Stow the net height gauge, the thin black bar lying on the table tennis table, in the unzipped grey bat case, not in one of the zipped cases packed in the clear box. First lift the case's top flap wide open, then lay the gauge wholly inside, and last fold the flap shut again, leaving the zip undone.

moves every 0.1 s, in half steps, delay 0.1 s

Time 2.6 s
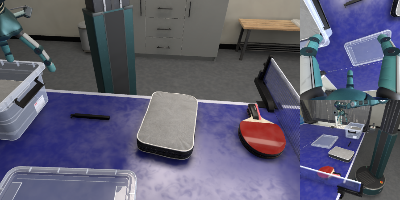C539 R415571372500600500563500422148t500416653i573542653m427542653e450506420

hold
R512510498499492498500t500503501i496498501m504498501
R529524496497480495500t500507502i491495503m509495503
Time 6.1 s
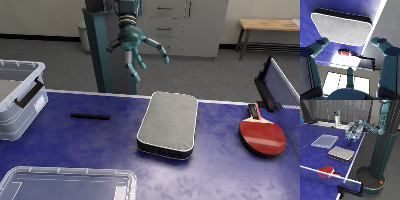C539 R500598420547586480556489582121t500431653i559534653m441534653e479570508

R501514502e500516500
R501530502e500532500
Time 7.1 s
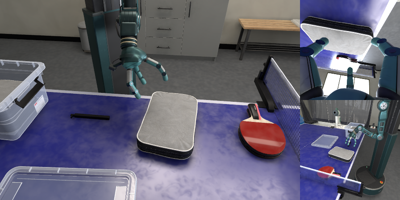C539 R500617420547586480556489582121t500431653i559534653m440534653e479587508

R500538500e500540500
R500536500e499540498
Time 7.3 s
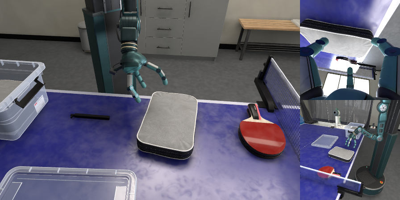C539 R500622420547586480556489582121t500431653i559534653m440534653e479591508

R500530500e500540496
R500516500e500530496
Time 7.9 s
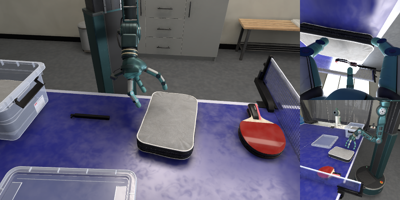C539 R500627420547586480556489582121t500431653i559534653m440534653e479599507

hold
R498512496
R498526492500502500500
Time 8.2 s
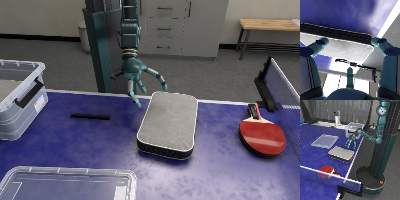C539 R500627420547586480556489582121t500431653i559534653m440534653e479599508

R499540489
R505550488500502500500
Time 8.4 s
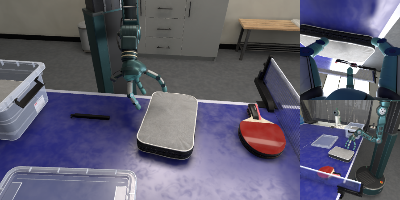C539 R499630419547586480556489582121t500431653i559534653m440534653e479599508

R509550491
R509538495
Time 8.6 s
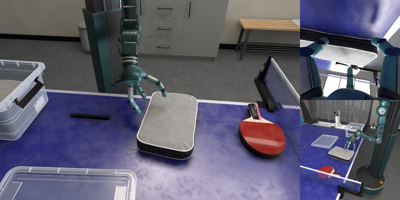C539 R500635418547586479557488582121t500431653i559534653m440534653e478599508

R512522498
R517508498
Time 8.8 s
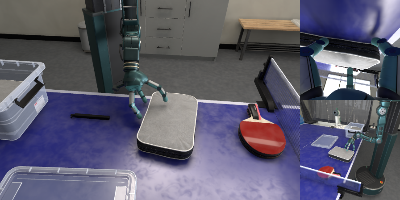C539 R501639417547586479557488581121t500431653i559534653m440534653e478599508

R518492495
R520478494497502499500
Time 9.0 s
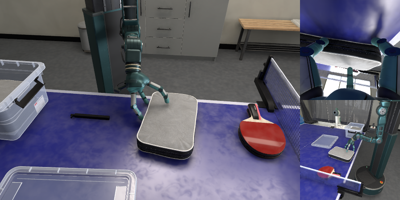C539 R503640417547586479557488581121t500431653i559534653m440534653e478599508

R522470495496502500500
R527466495494504501500
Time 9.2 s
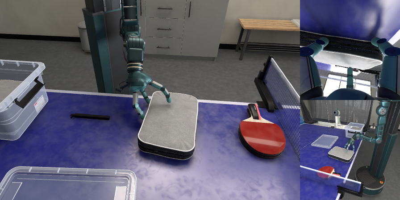C539 R505638416547586478558489581121t500431653i559534653m440534653e478599507

R531468490493512499500
R536472488491520500500
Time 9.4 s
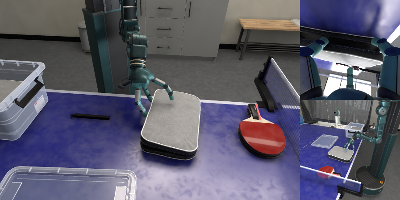C539 R507635416546585476559491580121t500430653i559534653m440534653e477599507

R532474488488524495500
R524476490484524486500t500501500
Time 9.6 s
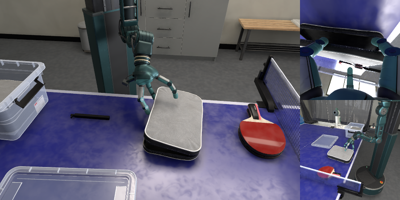C539 R511631414544584469565494576122t500430652i559534653m440534653e476599505

R513484495488516486500
R506492499494506492500
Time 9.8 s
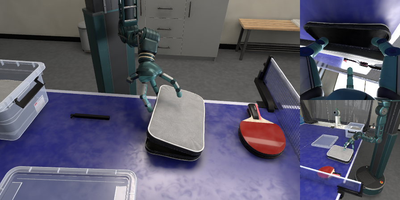C539 R514629413545580460571495570122t500431653i560535653m440534653e475599506

hold
hold
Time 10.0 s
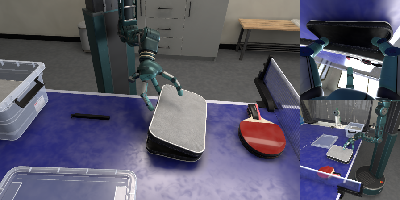C539 R515627413546578457573494568121t500431652i560535653m440534653e475599507

hold
hold
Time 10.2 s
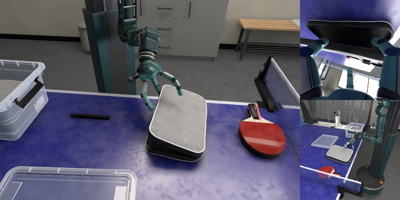C539 R515628413546577457573494568121t500431652i560535653m440534653e475599507

R505476493510506497500
R513448486520510494500
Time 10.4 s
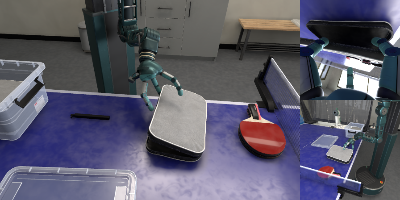C539 R515628413546577457573494568121t500431652i560535653m440534653e475599507

R529434482520508499500
R547432482516504505500i500500499
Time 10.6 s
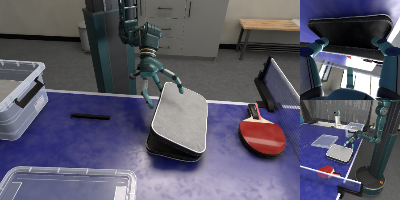C539 R516622411546579460576488564121t500431652i560535653m440534653e478600501

R569436484512502514500
R585444489507500521500
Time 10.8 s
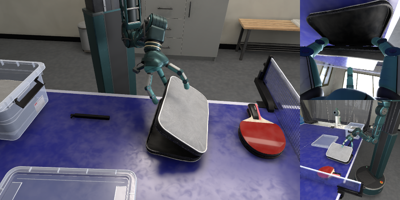C539 R521615410544582464577485562121t500431652i560535653m440534653e483600491

R597454496500496525500
R601466503497492529500
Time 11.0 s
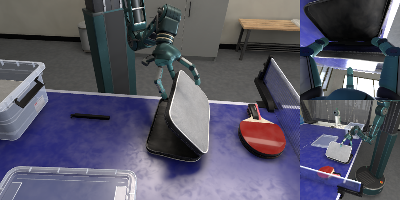C539 R529609409538586466578490562121t500431652i560535652m440534653e491597481

R585482516495486530500i500500501
R567496528495482530500
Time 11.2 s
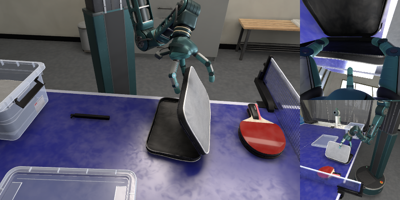C539 R540605409529590466577499564121t500431652i560535652m440534653e501594476

R553508531494480531500
R545514530493478529500
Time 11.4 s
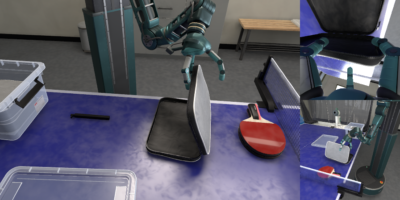C539 R548604412520592466572510569122t500431652i560535652m440534653e507593476

R552522529492482527500
R565526525492490527500
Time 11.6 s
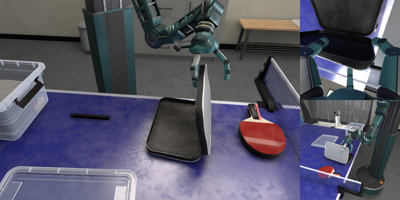C539 R553606416513593464564520574121t500431652i560535653m440534653e510592478

R575530513491496525500
R580536501491498521500
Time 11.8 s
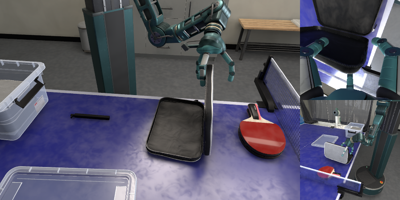C539 R559609419504592461559529576121t500431652i560535653m440534653e514590480

R574548495492500515500
R563560496493500513500
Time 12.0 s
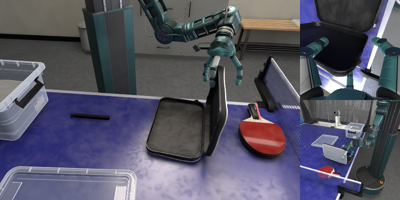C539 R568613419497591458555537575121t500431652i560535653m440534653e521587480

R550568496495498512500
R541570496497498511500
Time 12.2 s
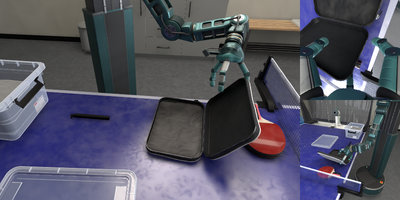C539 R575619418492589455554542573122t500431652i560535653m440535653e527583480

R530558505496498509500
R520542517497498506500
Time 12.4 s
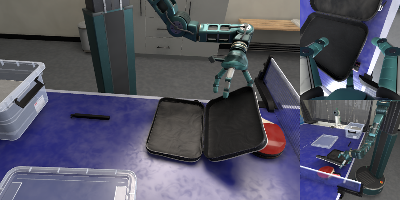C539 R580626418488588453551546573122t500431652i560535653m440535653e533578479

R514524527499498503500
R512508532
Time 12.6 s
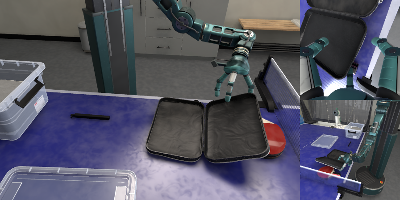C539 R582631420486586452549549572122t500431652i560535653m440535653e537574479

R505502522
R502500508
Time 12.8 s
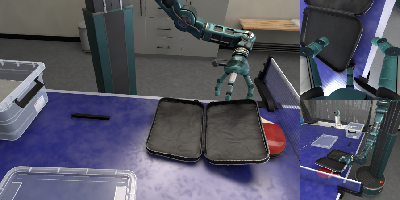C539 R583632423486586452549549573122t500431652i560535653m440535653e539573481

hold
hold
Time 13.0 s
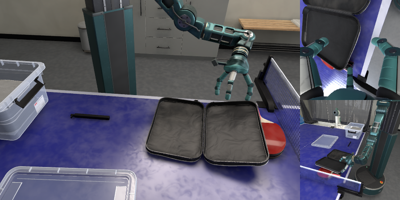C539 R584632424486586452549548573122t500431652i560535653m440535653e539574481

R482492509502502495500t500502500i499500500m501499500
R463482520505506488500t500503500i497498500m503498500
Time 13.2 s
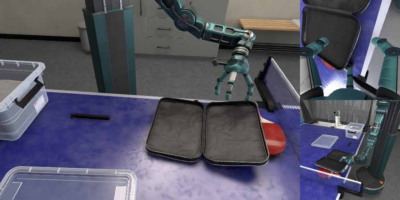C539 R584632424486587452549548573122t500431652i560535653m440535653e539574481

R444480523509508486500t500501500i500500499m500500499
R429482519509508486500t500504500i496498500m504498500
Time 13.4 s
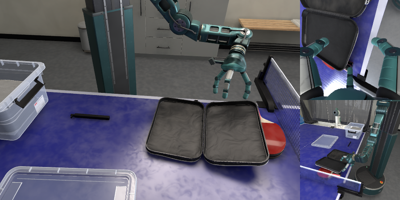C539 R580631426489588454552545573119t500433652i559534653m441534653e532580483

R413486514510510488500i496498500m504498500
R403486508512512489500i495497500m505497500
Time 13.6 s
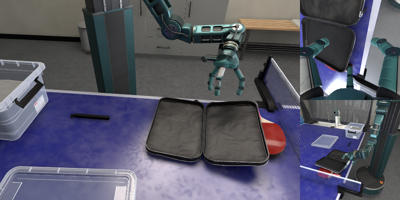C539 R573628429492590457557539573118t500433652i558534652m442534652e524586484

R400488503511512492500t500502500i496497500m505497500
R397492498511512494500t500503500i496497500m505497500
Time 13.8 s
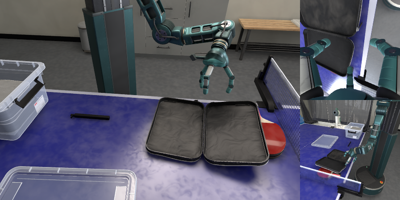C539 R562627430495592462561533572111t500436652i555532652m445532652e514591485

R397496493511512494500t500507500i495497500m505497500
R395498490511512494500t500504500m505497500
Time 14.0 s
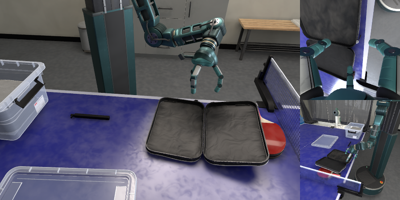C539 R551626429495594466565528570106t500437652i553531652m448530652e506595486

R395500485509514495500i495497500m504497500
R394502484509514495500t500502500i495497500m504498500
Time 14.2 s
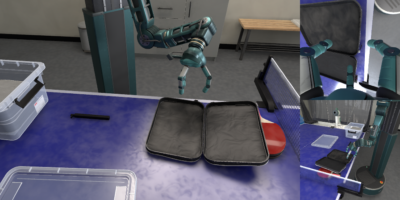C539 R539626428497595470569524569099t500442652i550529652m451529652e498597487

R395504481509514495500m504498500
R394504479509514495500t500504500i496498500m504498500
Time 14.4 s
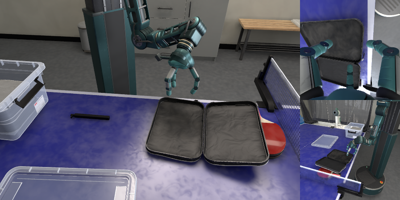C539 R527626426497597474573520566095t500442652i548527652m453527652e492598488

R395504476508514498500t500509500i496498500m504498500
R396506478508514498500t500507500i490494499m510494499
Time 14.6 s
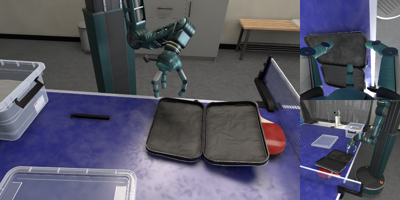C539 R516627424498598478577515562091t500444652i545526652m455526652e487599490

R396506478508512498500t500501500i499500500m501500500
R394506479508512498500t500502500i497498500m503498500
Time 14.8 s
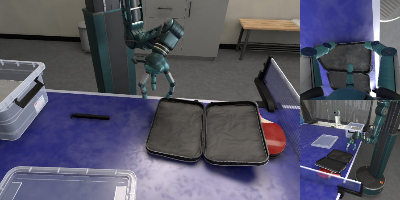C539 R504627421498598481580512559082t500450652i542524652m458524652e484599491

R395506481508512498500t500505500i498499501m501499501
R398508482508512498500t500505500i496498500m504498500
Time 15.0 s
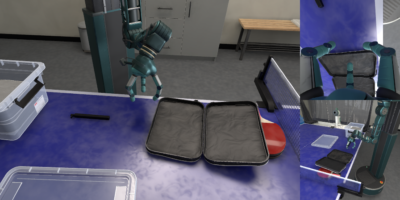C539 R492628419499599485583509556080t500449652i541524652m460523652e482600492

R399510481507512501500t500505500i496498500m504498500
R402510482507510501500t500505500i496498500m504498500
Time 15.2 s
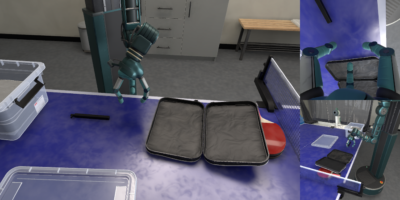C539 R481629417500599488585506552074t500453652i539522653m461522652e481600491

R404510481507510501500t500505500i496498500m504498500
R405512482507510501500t500505500i496498500m504498500
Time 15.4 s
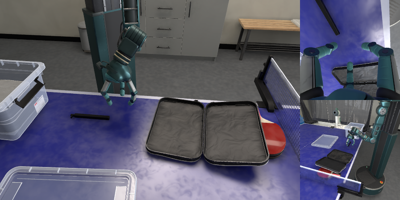C539 R470630415500600491587505549070t500455652i537521652m463521652e480599489

R407512483506508499500t500505500i497498500m503498500
R407514483506508499500t500505499i494496499m506496499
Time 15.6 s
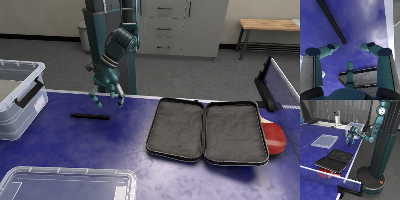C539 R460631413500600494589503546064t500459652i534520652m466520652e479599485

R420512486507508501500t500513497i483490495m517490495
R435510489505506502500t500503500i499499500m501499500
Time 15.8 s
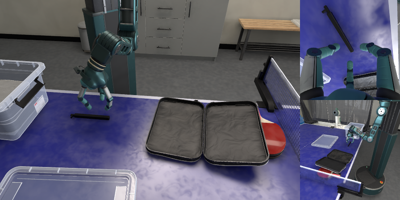C539 R449633411501600497590501543059t500462652i532519652m468519652e476598481

R460506494t500500501
R485500497
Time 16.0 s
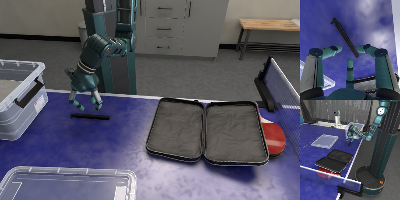C539 R442634409501600500591500541040t500469651i523513650m477513650e474597477

hold
R503500501
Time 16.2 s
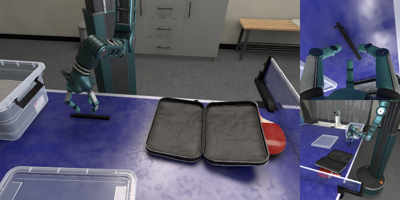C539 R440634409500600500591500541052t500465652i530517652m470517652e473597477

hold
hold
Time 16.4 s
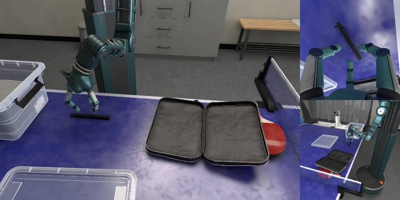C539 R440634409500600500591500541054t500465652i531518652m469518652e473597477

R502516499t500504500i497498500m503498500
R502534499t500505500i496498500m504498500
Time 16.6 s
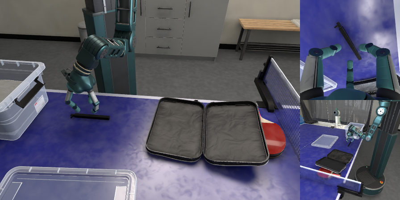C539 R440635409500600500591500541054t500465652i531518652m469518652e473597477

R501544497t500505500
R501546497t500505500i496498500m504498500
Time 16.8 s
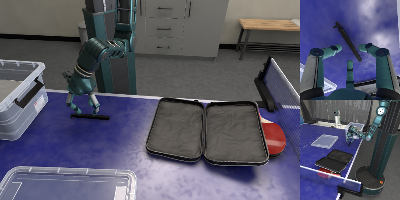C539 R440638409500600500591500541050t500468652i529517652m471517652e474597478

R500538500t500505500i496498500m504498500
R501526502t500505500i496498500
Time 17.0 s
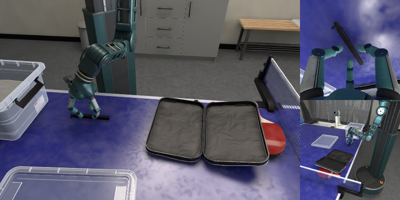C539 R440643409500600500591500541045t500470652i527516652m473516652e474598478

R501514502t500505500i496498500m504498500
Rt500505500i496498500m504498500
